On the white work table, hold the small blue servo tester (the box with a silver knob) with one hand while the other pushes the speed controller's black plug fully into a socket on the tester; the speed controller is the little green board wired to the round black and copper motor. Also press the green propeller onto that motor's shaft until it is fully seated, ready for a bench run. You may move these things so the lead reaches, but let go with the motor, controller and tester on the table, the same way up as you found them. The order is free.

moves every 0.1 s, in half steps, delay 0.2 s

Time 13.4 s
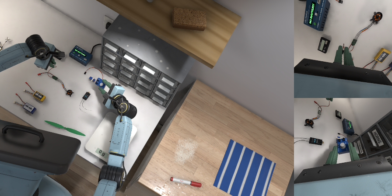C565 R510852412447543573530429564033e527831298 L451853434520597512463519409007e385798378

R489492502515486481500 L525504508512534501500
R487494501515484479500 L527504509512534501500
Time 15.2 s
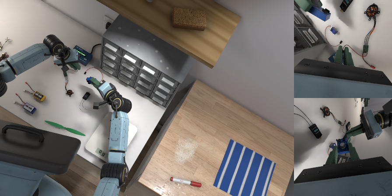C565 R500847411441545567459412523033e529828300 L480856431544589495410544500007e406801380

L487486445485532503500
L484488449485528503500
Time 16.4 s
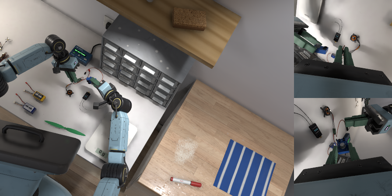C565 R500847411441545567458412523033e529828300 L477851414536586464415546524007e406800380

hold
hold
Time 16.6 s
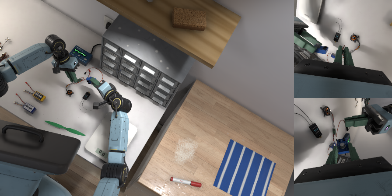C565 R500847411441545567458412523033e529828300 L477851414536586464415546524007e406800380

hold
hold
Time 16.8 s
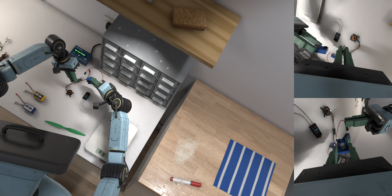C565 R500847411441545567458412523033e529828300 L477851414536586464415546524007e406800380

hold
hold
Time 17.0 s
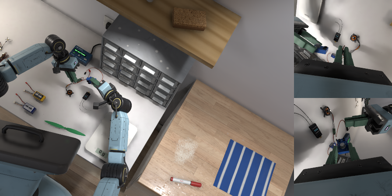C565 R500847411441545567458412523033e529828300 L477851414536586464415546524007e406800380

hold
hold
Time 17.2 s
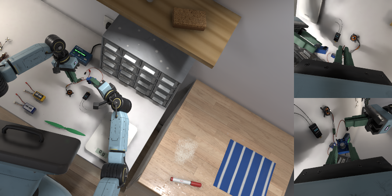C565 R500847411441545567458412523033e529828300 L477851414536586464415546524007e406800380

hold
hold
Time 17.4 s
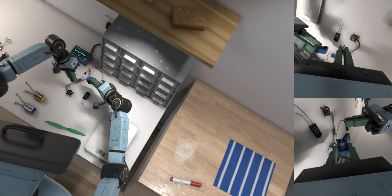C565 R500847411441545567458412523033e529828300 L477851414536586464415546524007e406800380

hold
hold
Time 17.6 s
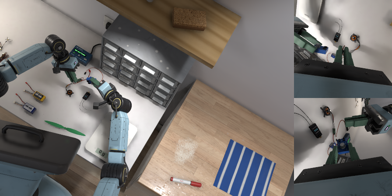C565 R500847411441545567458412523033e529828300 L477851414536586464415546524007e406800380

hold
hold
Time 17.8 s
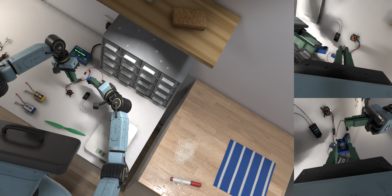C565 R500847411441545567458412523033e529828300 L477851414536586464415546524007e406800380

hold
R495500505
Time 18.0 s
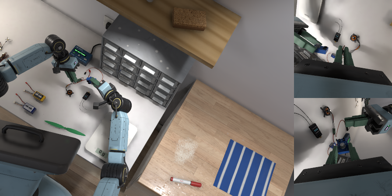C565 R500847411441545567458412523033e529828300 L477851414536586464415546524007e406800380

R487502509 L502502499
R478502515500498500500 L505504497
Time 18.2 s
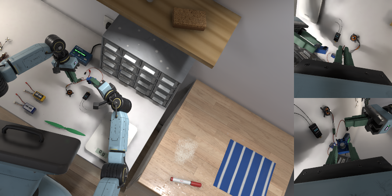C565 R500847411441545567458412523033e529828300 L477851414536586464415546524007e406800380

R472504522 L505508495
R464504530 L507508496
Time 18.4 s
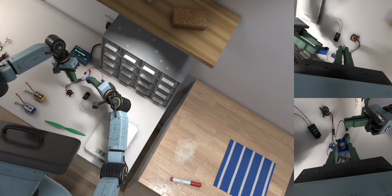C565 R498847413441545567458412523033e527827302 L477852414536586464415546524007e406801380

R459508533498500501500 L507508496
R463506524 L505506497
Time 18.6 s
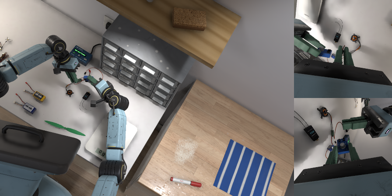C565 R494848416440545566458412523033e525824305 L478853413536586464415546524007e407801380

R472504512
R482504500
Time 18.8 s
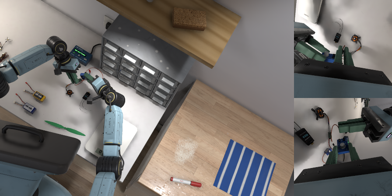C565 R490849419440545566459412523033e522821308 L479854413536586464415546524007e407801380

R489502493e506508493
R495502495500498500500e508504494
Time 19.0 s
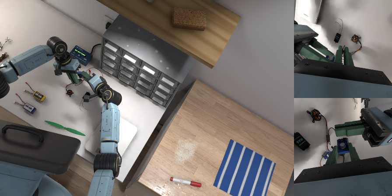C565 R488849420440545566459412523033e520821308 L479854413536586464415546524007e407801380

R499500498e504500499
hold
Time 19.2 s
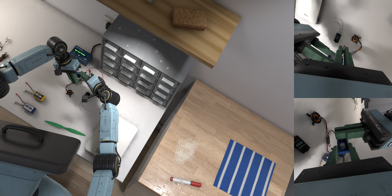C565 R487849419440546566459412523033e521822308 L479854413536586464415546524007e407801380

hold
L499498504
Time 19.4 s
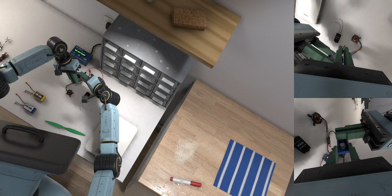C565 R487849419440545566459412523033e522822308 L479854413536586464415546524007e407801380

L501498506
L501498506
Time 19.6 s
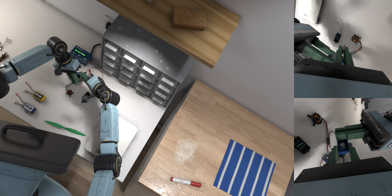C565 R487849419440545566459412523033e522821308 L479854413536586464415546524007e407801380

L501498506
hold
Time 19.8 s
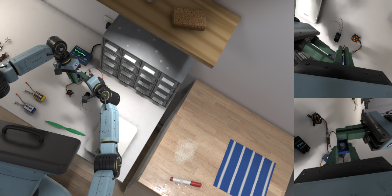C565 R487849419440545566458412523033e522821308 L479853413536586464415546524007e408801380

hold
hold
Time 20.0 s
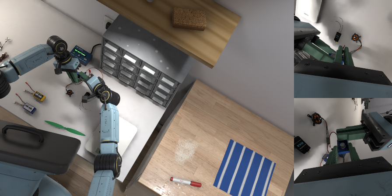C565 R487849419440545566459412523033e522821308 L479853414536586464415546524007e408801380

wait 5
L501500502
L501502502
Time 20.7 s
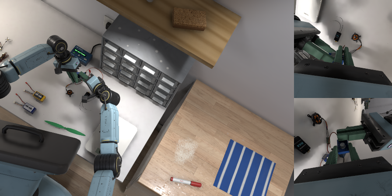C565 R487849419440545566459412523033e522821308 L479853414536586464415546524007e408801380

L503502503
L501502504
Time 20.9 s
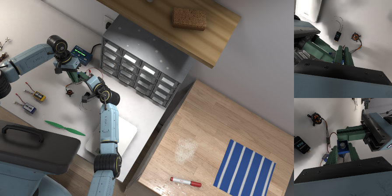C565 R487849419440545566459412523033e522821308 L479853415536586464415546524007e409801380

L503500505
L502500507
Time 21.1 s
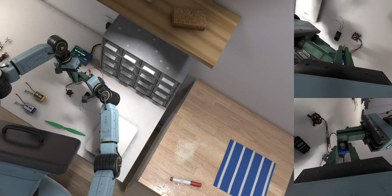C565 R487849419440545566459412523033e522821308 L479853415536586464415546524007e409801380

L502500507
L502500507
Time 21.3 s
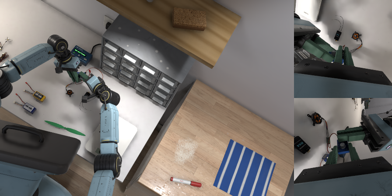C565 R487849419440545566458412523033e522821308 L479853416536586464415546524007e410800380

hold
hold
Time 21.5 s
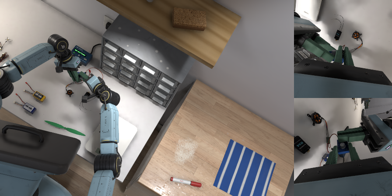C565 R487849419440545566458412523033e522822308 L479853416536586464415546524007e411800380

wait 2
L500500500
hold
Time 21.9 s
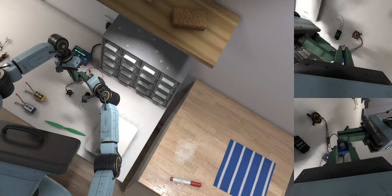C565 R487849419440545566458412523033e522822308 L479853416536586464415546524007e412800380

L500500498
L499500498
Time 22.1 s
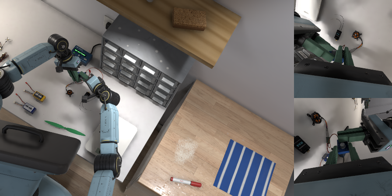C565 R487849419440545566458412523033e522822308 L479853416536586464415546524007e411800380

L499500496
hold
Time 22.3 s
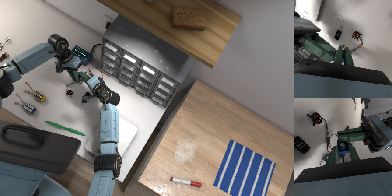C565 R487849419440545566458412523033e522822308 L479853416536586464415546524007e411800380

hold
hold
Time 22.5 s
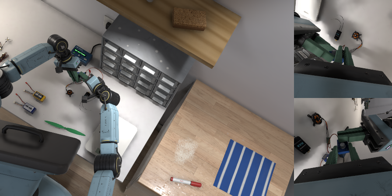C565 R487849418440545565458412523033e522822308 L479853416536586464415546524007e410800380

L500502500
L500502502
hold
L500500502500500500515
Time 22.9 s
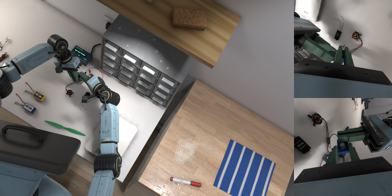C565 R487849418440546566458412523033e522822308 L479853416537586464415546524007e410800380

L500500502500500500505
hold
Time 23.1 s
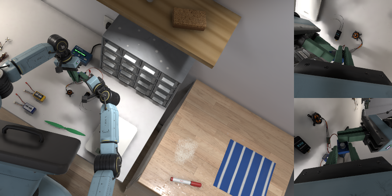C565 R487849419440546566458412523033e522821308 L479853416537586464415546524007e411800380

hold
L500500500
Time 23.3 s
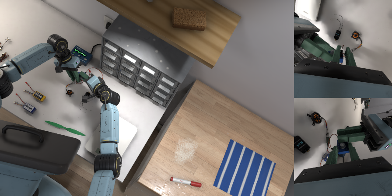C565 R487849419440545566459412523033e522821308 L479853416537586464415546524012e411800380

L500500498
L499500496
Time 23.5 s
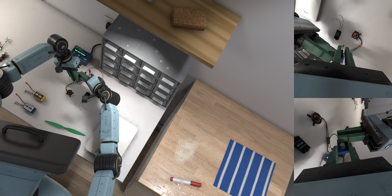C565 R487849419440545566459412523033e522821308 L479854416537586464415546524012e411800380

L498498491
L494498490
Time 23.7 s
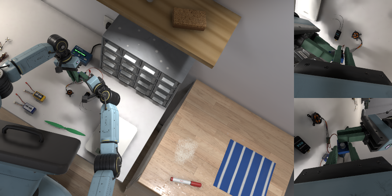C565 R487849419440545566459412523033e522821308 L479853415537586464415546524012e410800380

L492492492
L487484495
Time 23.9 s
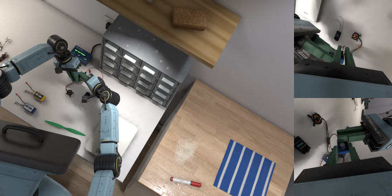C565 R487849419440545565459412523033e521821308 L479853414537586464415546524012e408801380

L478466497500498500500
L472454495498496500512
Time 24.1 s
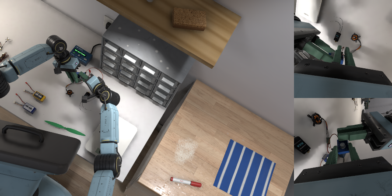C565 R487849419440545565459412523033e522821308 L477851414537586464415546524012e406801380

R500500498500502502500 L477464484495486503500
R502502499497506505500 L487486468490476506500
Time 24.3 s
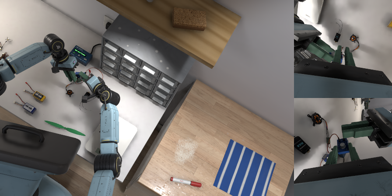C565 R487849419440545566459412523033e522821308 L474847413537586465414546523017e402799380

R505504497493510511500 L493500459488468507500
R505504495492514517500 L494504455486466507500
